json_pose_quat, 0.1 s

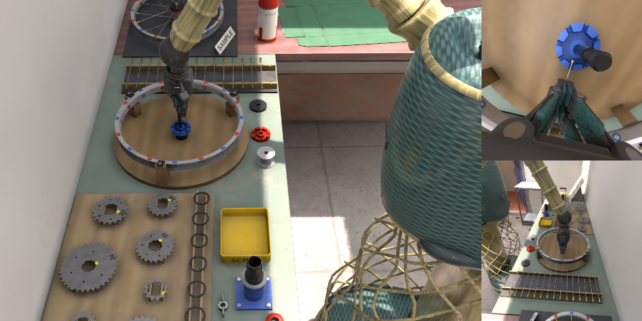R 776 -262 67, 3 -15 -99, 98 19 0, 1. Base. Camera 375 948 1130, 12 -69 -72, -98 -18 0
{"arm": {"position": [0.776, -0.262, 0.067], "rotation": [0.058, 0.636, 0.768, -0.046], "gripper": 0.001}, "base": [0.000, 0.000, 0.000]}

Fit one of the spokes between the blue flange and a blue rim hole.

{"arm": {"position": [0.776, -0.261, 0.065], "rotation": [0.065, 0.635, 0.768, -0.052], "gripper": 0.000}}
